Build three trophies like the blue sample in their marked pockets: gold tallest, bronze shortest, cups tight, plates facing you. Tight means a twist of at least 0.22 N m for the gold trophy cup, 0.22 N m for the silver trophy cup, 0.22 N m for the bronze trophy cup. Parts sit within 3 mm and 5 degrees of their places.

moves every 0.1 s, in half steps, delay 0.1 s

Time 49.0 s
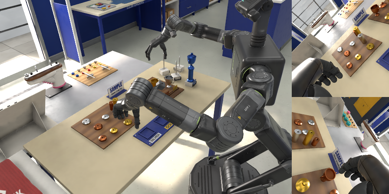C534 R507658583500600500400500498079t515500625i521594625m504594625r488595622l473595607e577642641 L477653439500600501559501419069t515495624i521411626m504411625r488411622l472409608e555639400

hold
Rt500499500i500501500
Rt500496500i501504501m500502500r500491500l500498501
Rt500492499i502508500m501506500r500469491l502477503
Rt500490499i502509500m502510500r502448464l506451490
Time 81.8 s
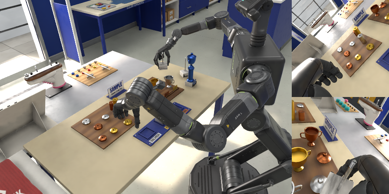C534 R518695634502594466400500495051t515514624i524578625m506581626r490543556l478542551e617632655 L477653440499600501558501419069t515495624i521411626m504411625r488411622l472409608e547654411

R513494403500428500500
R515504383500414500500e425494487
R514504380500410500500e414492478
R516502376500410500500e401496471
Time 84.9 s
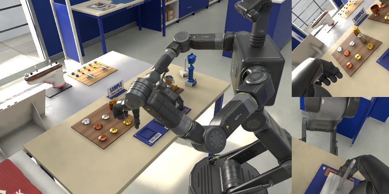C534 R531715544521595525575500434051t515514624i524578625m506581626r490543556l478542551e547643600 L477653439499600501559501419069t515495624i521411626m504411625r488411622l472409608e547654411

R502504505
R506504502
R510502502
R508500501499500497500
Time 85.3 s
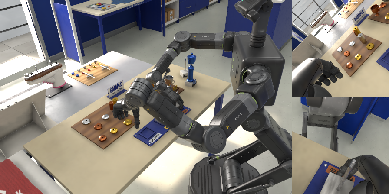C534 R531717545517595525576504435051t515514624i524578625m506581626r490543556l478542551e547642601 L477653439499600501558501419069t515495624i521411626m504411625r488411622l472409608e547654411

R504502502499500493500
R500506500500500489500
R497508501502500490500
R497508501501500492500
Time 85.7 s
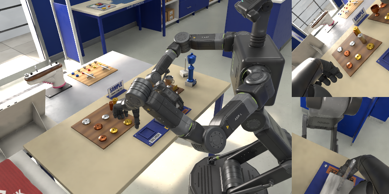C534 R532718545521595524576500434051t515514624i524578625m506581626r490543556l478542551e547644600 L477653439499600501559501419069t515495624i521411626m504411625r488411622l472409608e547654411

hold
hold
R502500501500500500500
hold
hold
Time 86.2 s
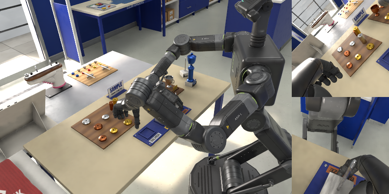C534 R531719545525594525575498434051t515514624i524578625m506581626r490543556l478542551e546646598 L477653439499600501559501419069t515495624i521411626m504411625r488411622l472409608e547654411

R502496501
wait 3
R501498503t503538490i498481497m500478493
Rt501518497i499491499m500490497
R501500503t500499500i501500500m499500500
Rt500499500i500501500m500501500
Rt500498500i500501500m500502500
Rt500498500i500502500m500503500
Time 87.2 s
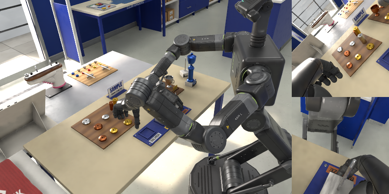C534 R531719545525594525575498434054t515512624i524580626m506581626r490543556l478542551e546646598 L477653439499600501559501419069t515495624i521411626m504411625r488411622l472409608e547654411

Rt500497500i500503500m500505500
Rt500492500i500509500m500510500r500498504l500499504
Rl500499503
Rt500496500i500504500m500503500r500498507l501498506
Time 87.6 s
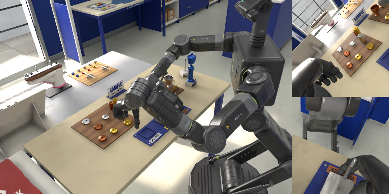C534 R531719545525594525575498434067t515506624i524587626m506589626r490542558l478541553e546647598 L477653439500600501559501419069t515495624i521411626m504411625r488411622l472409608e547654411

Rm500498500r500499504l500499503
Rt500501500r500500504l500500503
R502494501r500500502l500500502
R502476501r500500502
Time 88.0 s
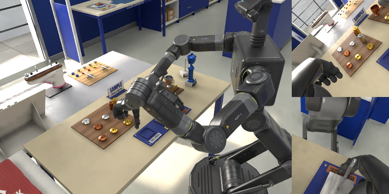C534 R531719545525594525575498434070t515504624i524589626m506589626r490541563l478540557e546647598 L477653439499600501558501419069t515495624i521411626m504411625r488411622l472409608e547654411

R504454502r500500502
R504428502l501500501
R504406502r500499501e500446511
R502394501e501438509
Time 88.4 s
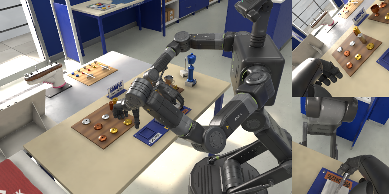C534 R531708545524594525575498434069t515505624i524589626m506589626r490541565l479539559e547642600 L477653439500600501559501419069t515495624i521411626m504411625r488411622l472409608e547654411

R501390503e503438508
R504394506e505446509
R504392511t500498500i500501500m500501500e509444510
R509402530501510498500t500495500i500505500m500505500e519452532
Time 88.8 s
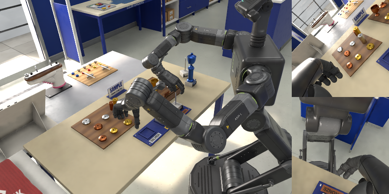C534 R531686545524594525575498434069t515505624i524589626m506589626r490540566l479540559e548629603 L477653439499600501559501419069t515495624i521411626m504411625r488411622l472409608e547654411

R513408556500526500500e536454563
R519434588500546500500e561468602
R523458614500564500500e588484629
R527478631500574500500e610494634
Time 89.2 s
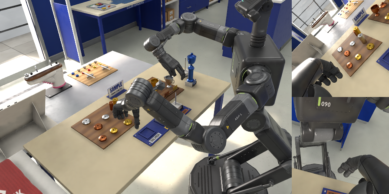C534 R534670558529594519558498419079t515500624i524594626m506594626r490540566l479540559e556620616 L477653439499600501559501419069t515495624i521411626m504411625r488411622l472409608e547654411

R528484634500574500500e626500623
R530488633500572500500e635512608
R529490630500570500500e634522588
R529490630502568501500e638520570
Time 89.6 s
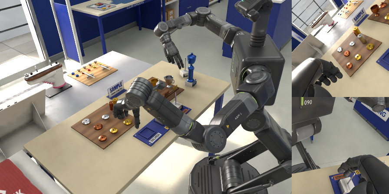C534 R540667585534594501509498400079t515500624i524594626m506594626r490540566l479540559e581620642 L477653439499600501558501419069t515495624i521411626m504411625r488411622l472409608e547654411

R529492630503570499500
R531490631503570499500
R530490628500568500500
R530490628502568501500
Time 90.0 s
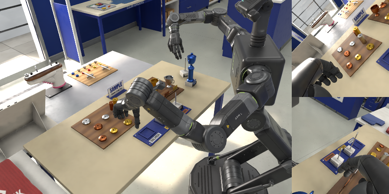C534 R546666611531594485460499408079t515500624i524594626m506594626r490540566l479540559e610626654 L477653439499600501559501419069t515495624i521411626m504411625r488411622l472409608e547654411

R531490631503570499500
R532492629503572499500
R531500626502574501500
R527522609502564501500
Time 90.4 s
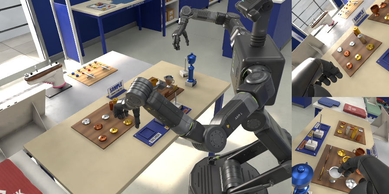C534 R552665638520594472420499441079t515500624i524594626m506594626r490540566l479540559e631635656 L477653439499600501559501419069t515495624i521411626m504411625r488411622l472409608e547654411

R522548586503548499500e549534486
R513574556503530499500
R505590528
R501598509
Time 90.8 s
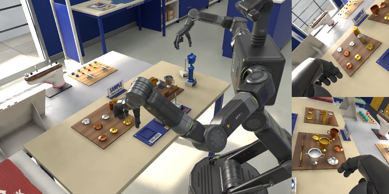C534 R555676654510594468405499468079t515500624i524594626m506594626r490540566l479540559e643642653 L477653440499600501559501419069t515495624i521411626m504411625r488411622l472409608e547654411

R499600502
R500600500
R501598498500500500500
R501588498
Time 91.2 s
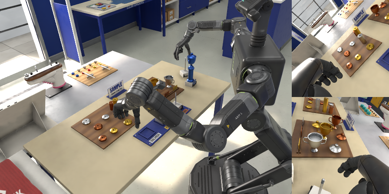C534 R556697655511594468405500468079t515500624i524594626m506594626r490540566l479540559e644642653 L477653439499600501559501419069t515495624i521411626m504411625r488411622l472409608e547654411

R501570498
R500544500
hold
R501500498
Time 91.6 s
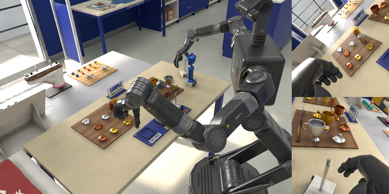C534 R555710655511594468405500468079t515500624i524594626m506594626r490540566l479540559e640640654 L477653440499600501559501419069t515495624i521411626m504411625r488411622l472409608e547654411

hold
hold
hold
R498498499
R497498497
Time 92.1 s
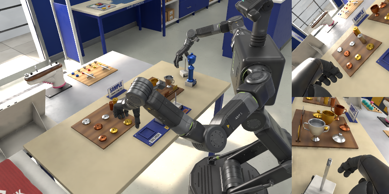C534 R556710654511594468405500468079t515500624i524594626m506594626r490540566l479540559e640640654 L477653439499600501559501419069t515495624i521411626m504411625r488411622l472409608e547654411

hold
hold
hold
R505512489t500504500i500497500m500497500
R508526477t500505500i500496500m500496500
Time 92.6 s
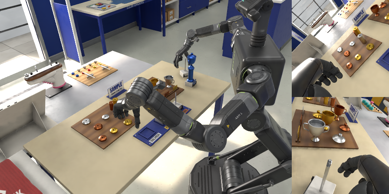C534 R555710654511594468405500468079t515500624i524594626m506594626r490540566l479540559e640640654 L477653439499600501559501419069t515495624i521411626m504411625r488411622l472409608e547654411

R511534470t500505500
R511534470t500501500i500501500m500500499
R509532478t500508500i499497500m500497499r500500499
R506526485t500502500i500499500m500498500r499500500
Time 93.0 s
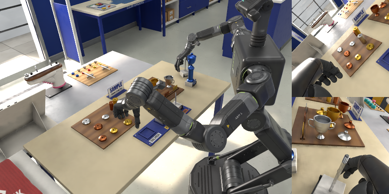C534 R557717649511594468405500468071t515505624i524590626m506590626r490540566l479540559e640640654 L477653439499600501559501419069t515495624i521411626m504411625r488411622l472409608e547654411

R504516491t500506500i500493500m500493500
Rt500509500i500490500m500489500r500500501
R499500497t500511500i500489500m500488500
Rt500510500i500489500m500488500
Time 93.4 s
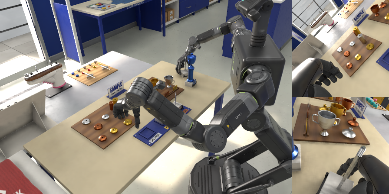C534 R558721647511594468405500468058t515511624i524584626m506584625r490540566l479540559e640640654 L477653439499600501559501419069t515495624i521411626m504411625r488411622l472409608e547654411

Rt500505499i500498499m500498499
Rt502522496i499491498m500491497r500501498l500500498
Rt503537490i498484497m500485495r500500497
R500498500t504541488i498481497m500481495l501500497
R500494500t504542487i498478496m500479494r500500497
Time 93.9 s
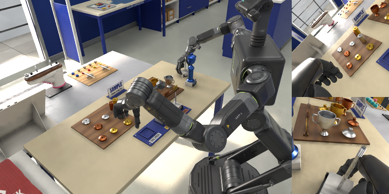C534 R558721647511594468405500468050t515514624i524579625m506579625r490540564l479540558e640640654 L477653439499600501559501419069t515495624i521411626m504411625r488411622l472409608e547654411

R500476500m499478494r500500497l501501498
R501450498r500500497l500500498e522496499
R501420498r500500497l500500498
R501398498
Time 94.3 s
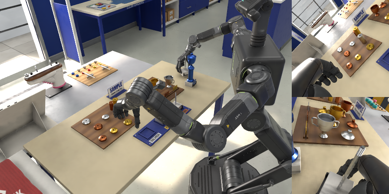C534 R558717647511594468405500468050t515514624i523579625m506579625r490540561l479540555e642640654 L477653440499600500559501419069t515495624i521411626m504411625r488411622l472409608e547654411

R498388499r500501497l500501498
R500390500
R500392500
R500392500t503542486r499501498l500501498
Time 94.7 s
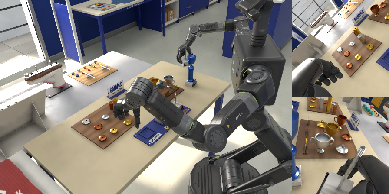C534 R558696647510594468405500468050t515514624i523579625m506579625r491541558l479541553e648640652 L477653439499600501559501419069t515495624i521411626m504411625r488411622l472409608e547654411

R499390497
R500392496
R496392489r500502499e481500505
R490396478
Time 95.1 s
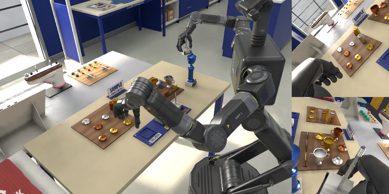C534 R558674647510594468405500468050t515515624i523579625m506579625r490541556l478542551e648639652 L477653440499600501559501419069t515495624i521411626m504411625r488411622l472409608e547654411

R477414451500494500500
R465434420500490500500
R453466397500488500500
R447490386500488500500
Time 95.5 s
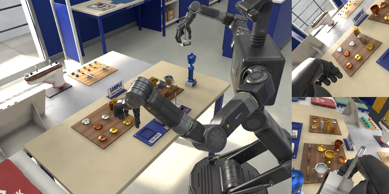C534 R553656638512594469406500465050t515515624i523579625m506579625r490543556l478542551e641638654 L477653440499600500559501419069t515495624i521411626m504411625r488411622l472409608e547654411

R446506383500488500500
R446510381500488500500
R447508384498490499500
R448508382497490501500e418474498 Le500500500
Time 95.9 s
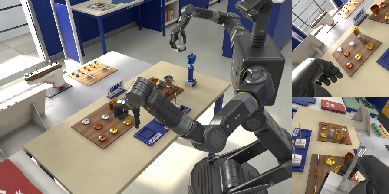C534 R542657614515594470410500457050t515515624i523579625m506579625r490543556l478542551e629634656 L477653439499600500559501419069t515495624i521411626m504411625r488411622l472409608e547654411

R448508382499488502500e410472492
R448508382499488502500e402472484
R447508384499488502500e398476478
R446508383499490502500e392474467
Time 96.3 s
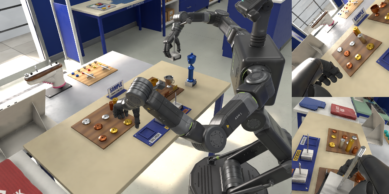C534 R531659590518594471414501449050t515515624i523579625m506579625r490543556l478542551e610628654 L477653439499600500559501419069t515495624i521411626m504411625r488411622l472409608e547654411

R446508383499490502500e390476457
R448510382500490500500e391480449
R447506384499488502500e393482439
R447506384499488502500e397482430
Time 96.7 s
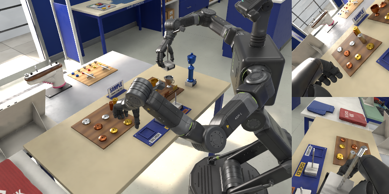C534 R520662566520594473418501442050t515515624i523579625m506579625r490543556l478542551e587624646 L477653439500600501559501419069t515495624i521411626m504411625r488411622l472409608e547654411

R447508384499490502500
R447508384499490502500
R447508386499490502500
R446508388499490502500e420502398
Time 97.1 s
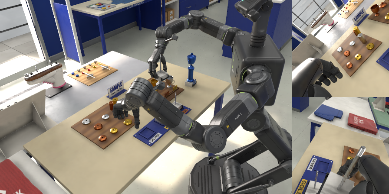C534 R509664541522594475424501436050t514515624i523579625m506579625r490543556l478542551e566621630 L477653439499600501559501419069t515495624i521411626m504411625r488411622l472409608e547654411

R447508386499488502500e426504392
R447508386501488503500e435510383
R448514388499488502500e444520381
R449528396499490502500e455532381
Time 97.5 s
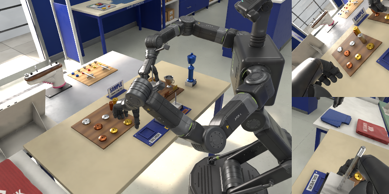C534 R498666517525594477429501429050t514515624i523579625m505579625r490543556l478542551e551623608 L477653439499600501559501419069t515495624i521411626m504411625r488411622l472409608e547654411

R458550415499492502500e468544397
R469570439498494504500e479548421
R483588469
R492594488
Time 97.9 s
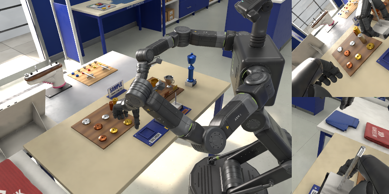C534 R489676498526594479435501424050t514515624i523579625m505579625r490543556l478542551e543630587 L477653439500600501559501419069t515495624i521411626m504411625r488411622l472409608e547654411

R497598501
R498598504
R501598503e503556484
R502594501e504552480
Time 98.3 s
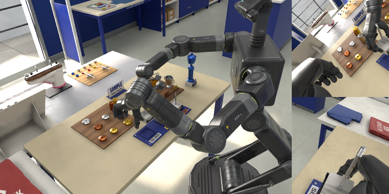C534 R488697496526594478435500424050t514515624i523579625m505579625r490543556l478542551e543643583 L477653439499600501558501419069t515495624i521411626m504411625r488411622l472409608e547654411

R503580503
R503558503
R501528503
hold
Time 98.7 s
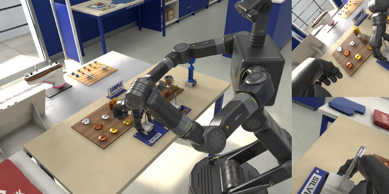C534 R488714496525594478435500424050t514515624i523579625m505579625r490543556l478542551e544653581 L477653439500600501559501419069t515495624i521411626m504411625r488411622l472409608e547654411

hold
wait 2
R503496503
R505496504
R505494504
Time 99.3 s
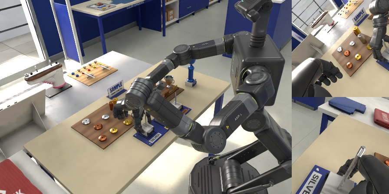C534 R488716496525594478435500424050t514515624i523579625m505579625r490543556l478542551e544654580 L477653439499600501559501419069t515495624i521411626m504411625r488411622l472409608e547654411

R505494504
hold
hold
R502496501502500501500
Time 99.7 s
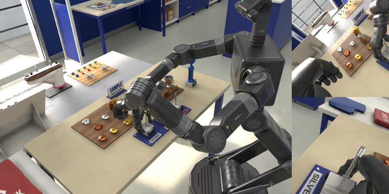C534 R488716497525594478434500424050t514515624i523579625m505579625r490543556l478542551e544654581 L477653439499600501559501419069t515495624i521411626m504411625r488411622l472409608e547654411

R502498501509500499500
R504498500515500500500e497496477
R504500500512500498500
R504504500504500500500
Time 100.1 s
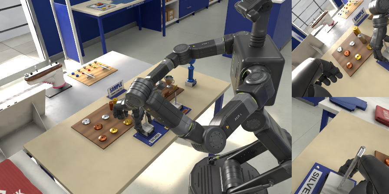C534 R488716497525595484435504425050t514515624i523579625m505579625r490543556l478542551e544653579 L477653439499600501558501419069t515495624i521411626m504411625r488411622l472409608e547654411

R503502497e502514490
R505500493e502516490
R503500497496500500500
R501502503489500500500
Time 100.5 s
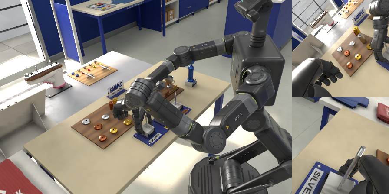C534 R489717496526596486435506425050t514515624i523579625m505579625r490543556l478542551e545655577 L477653439499600501559501419069t515495624i521411626m504411625r488411622l472409608e547654411

R501504507487500499500
R503506508490500498500
R501506507494500499500
hold
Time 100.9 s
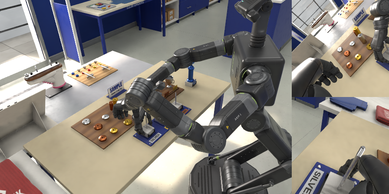C534 R489719496526594479435502424050t514515624i523579625m505579625r490543556l478542551e546659579 L477653439499600501559501419069t515495624i521411626m504411625r488411622l472409608e547654411

hold
Rm500478493
hold
Le505494493
Le512482481
